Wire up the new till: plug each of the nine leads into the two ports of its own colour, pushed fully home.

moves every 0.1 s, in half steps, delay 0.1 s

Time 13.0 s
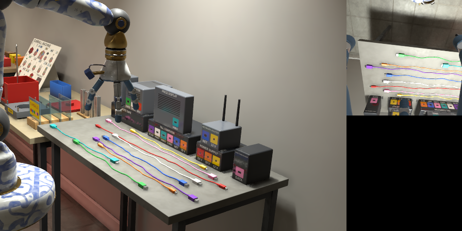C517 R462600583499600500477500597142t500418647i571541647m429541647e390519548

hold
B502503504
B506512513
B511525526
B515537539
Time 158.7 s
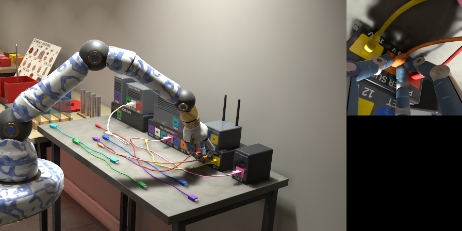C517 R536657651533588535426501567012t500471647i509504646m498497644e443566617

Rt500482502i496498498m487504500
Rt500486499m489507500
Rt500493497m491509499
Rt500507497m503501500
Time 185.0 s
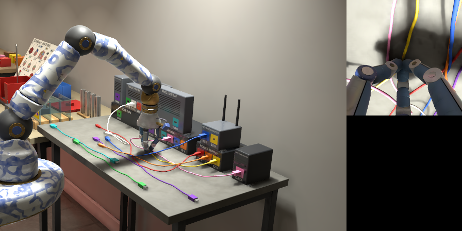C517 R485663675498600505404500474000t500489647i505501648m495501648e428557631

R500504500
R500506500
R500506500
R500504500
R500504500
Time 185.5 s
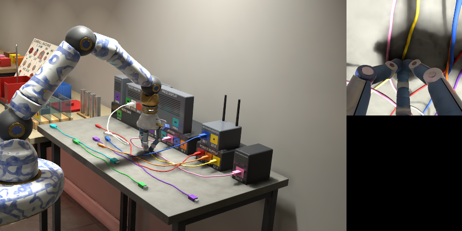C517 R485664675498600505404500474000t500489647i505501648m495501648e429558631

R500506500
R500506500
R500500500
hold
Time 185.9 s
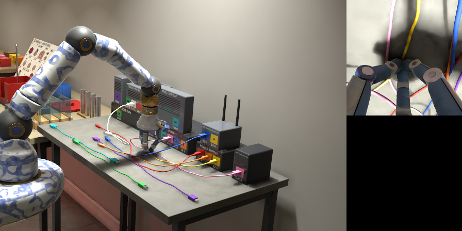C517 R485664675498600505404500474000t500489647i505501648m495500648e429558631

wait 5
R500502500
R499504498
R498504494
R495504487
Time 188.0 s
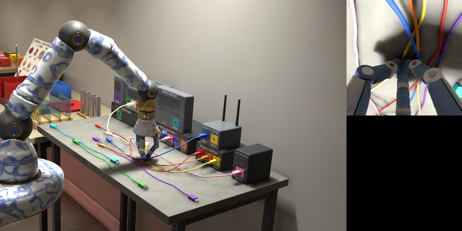C517 R484664657498600506404500474000t500489647i505501648m495500648e426553622

R526502476
R526502476
R525502474
R525502474
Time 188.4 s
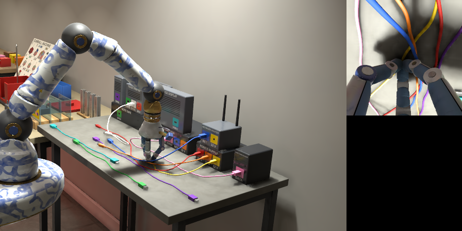C517 R490664652498600506404500474000t500489647i505501648m495500648e429555620

R526502476
R524502477
R521502480499500498500
R514504486
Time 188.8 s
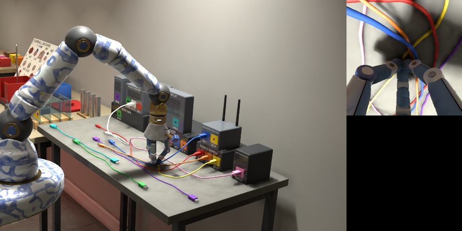C517 R494664647498600506404500474000t500489647i505501648m495500648e432556616

R508504493
hold
hold
hold
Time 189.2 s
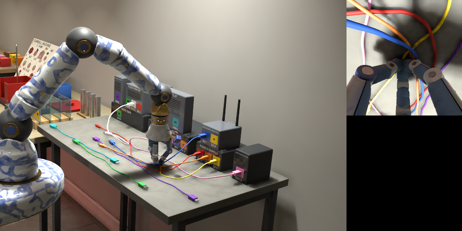C517 R495664646499600506404500474000t500489647i505501648m495500648e433557615

R499494504
R498488511e499498498
R496484525498500501500e501500497
R495484534e502502499
R492490543e503504503
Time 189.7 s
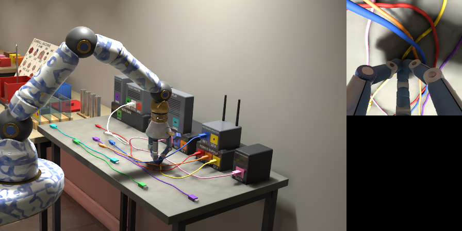C517 R495662650498600505404500474000t500489647i505501648m495500648e433556615

R489494548e504504511
R489498553
R489500553
R492504543
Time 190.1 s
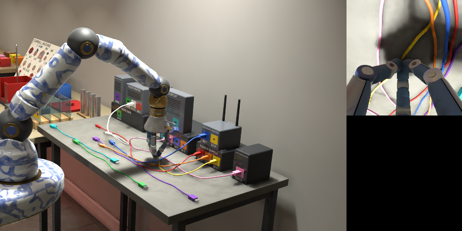C517 R492661661498600505404499474000t500489647i505501648m495500648e433558619

R494508532
R494510519502502499500
R497510510
R498508505
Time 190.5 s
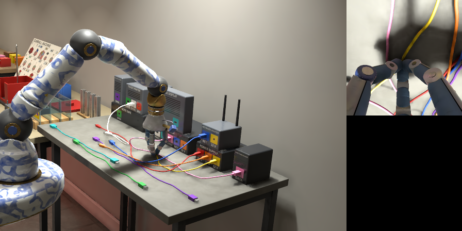C517 R491663667498600505403500474000t500489647i505501648m495500648e434559621

hold
R500500500
hold
hold
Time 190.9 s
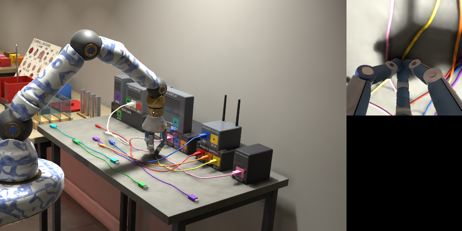C517 R491663667498600505403500474000t500489647i505501648m495500648e435559621

R500502500
R500504500
R500506500
R500506500
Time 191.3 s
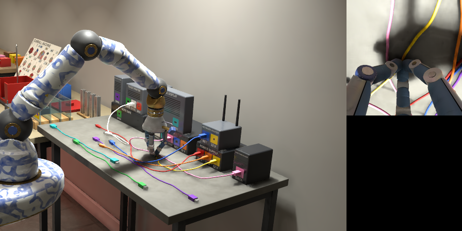C517 R491664667498600505403500474000t500489647i505501648m495500648e435559622

R500506500
R500500500
hold
hold
hold
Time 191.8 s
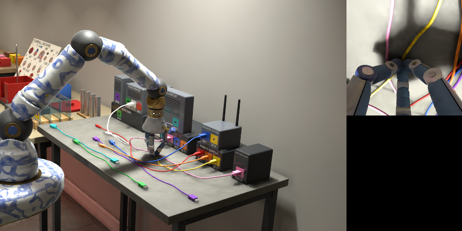C517 R491664667498600505403500474000t500489647i505501648m495500648e435559622

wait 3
R500502500
R499504498
R499504496
R499504492
R497504484
R496504478
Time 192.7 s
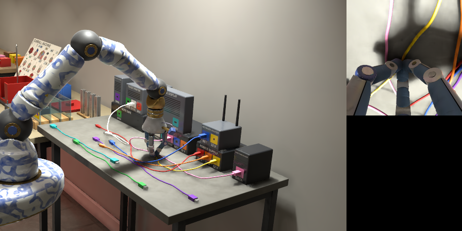C517 R491664666499600505403500474000t500489647i505501648m495500648e434559621

R495504474498500501500
R496504472
R496504472
R496504472
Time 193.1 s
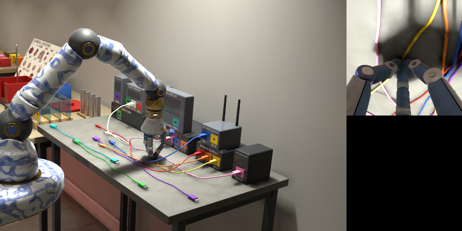C517 R490664661498600505403500474000t500489647i505501648m495500648e433557618

R496504470
R494504470
R494504470
R494504472
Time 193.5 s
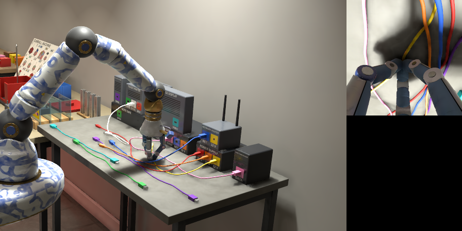C517 R489664655498600505403500474000t500489647i505501648m495500648e431556615

R496504478
R498504482
hold
hold
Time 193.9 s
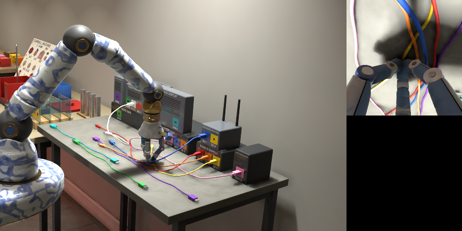C517 R488664651498600505403500474000t500489647i505501648m495500648e430555614

hold
R499494498
R499486496
R498476494
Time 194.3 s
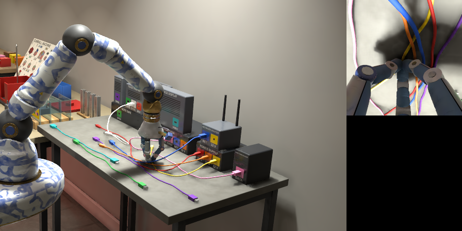C517 R488663651498600505403500474000t500489647i505501648m495500648e430554614

R496470489
R492472477500506500500
R489480468500512500500
R488488460500514500500
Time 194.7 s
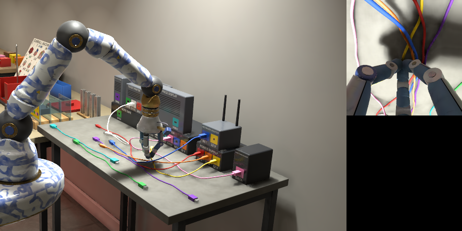C517 R486657647499600505402500479000t500489647i505501648m495500648e425551611

R485496459500516500500
R485502459498516501500
R486508460498516501500
R489514468500512500500
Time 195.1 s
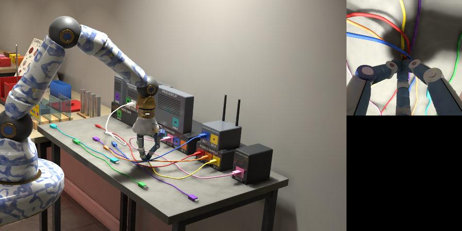C517 R483658638500600505400500490000t500489647i505501648m495500648e420548609

R491518475500510500500
R494518483
R496514489498504501500
hold
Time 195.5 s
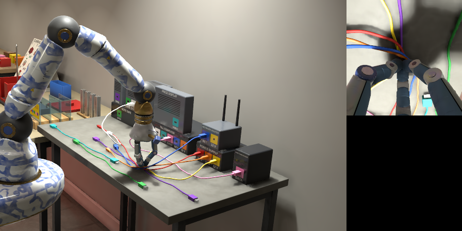C517 R482661634500600505400500496000t500489647i505501648m495500648e421548608

R499502498
hold
R500500500
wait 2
Rt500505496i488495492m512496492
Rt500494498i504504500m496505500
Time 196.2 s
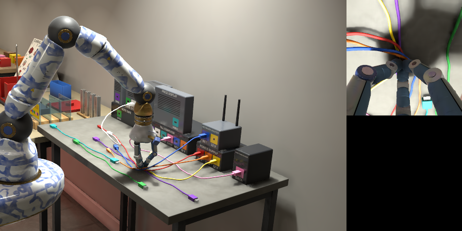C517 R482661633500600504400500496000t500489647i505501648m495500648e421548608

hold
Rt500494498i501503499m499503499
R500500500502500499500t500490500i498500498m502500498
Rt500489501i497499497m503499497
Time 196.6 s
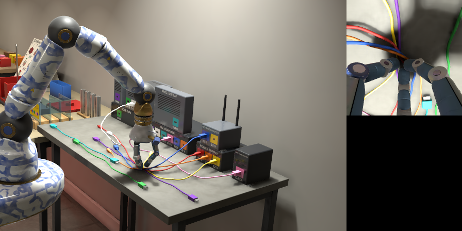C517 R482662633500600505400500496008t500481645i507503647m492504647e421548608

Rt500489501i497499497m504498497
Rt500493501
hold
hold
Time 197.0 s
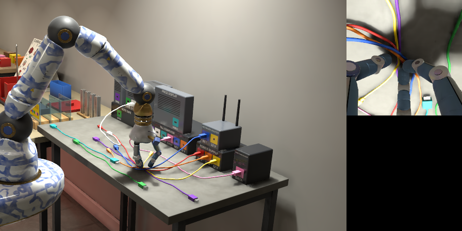C517 R482662633500600505400500496013t500470646i506503645m493503646e421548608

hold
R501486508504504501500
R502470518511508500500
R502464531517510500500
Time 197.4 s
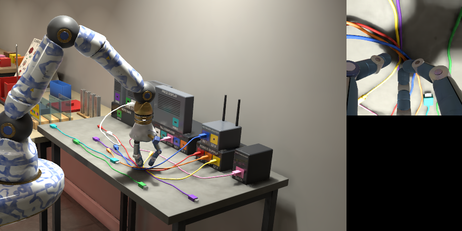C517 R482658636500600509400500499014t500470647i506503645m493503646e419548607

R504464547523514500500
R507474568527518499500
R508486582528518496500
R509496590530518496500
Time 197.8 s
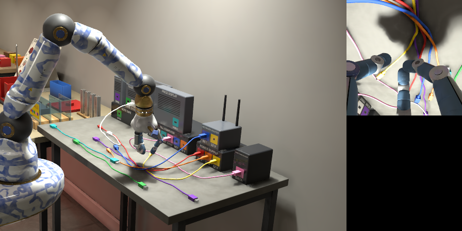C517 R484653650503596527401500511014t500470647i506503645m493503646e418547607

R508504588532520495500
R508518576528518494500e524512489
R506528559521514495500e534518477
R504532537514508497500e536522475
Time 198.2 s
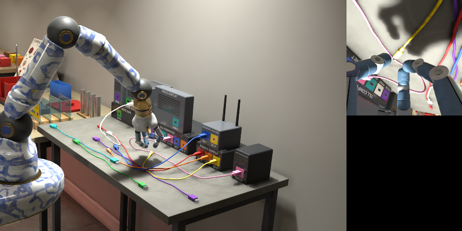C517 R486656667511589544403500524014t500470647i506503645m493503646e423550605

R501532515e531520479
R499522504504500499500e519512487
Re506504494
hold
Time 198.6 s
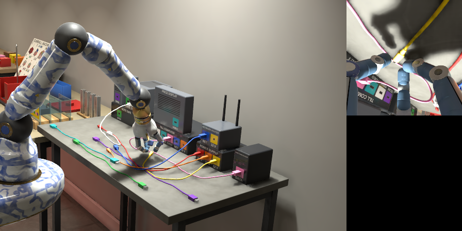C517 R486660669512588547403500525014t500470647i506503645m493503646e427552602

hold
hold
R499502503
R498506507
R500508506e509506495
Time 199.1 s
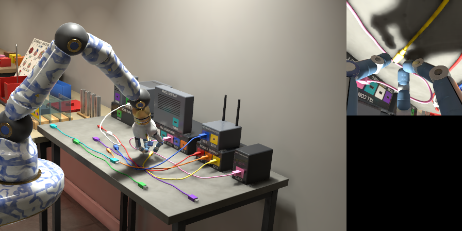C517 R485661670512588547403500525014t500470647i506503645m493503646e427553603

R501510502e511508490
R500510500e509506490
R500510500e508506493
R500510500e508506493
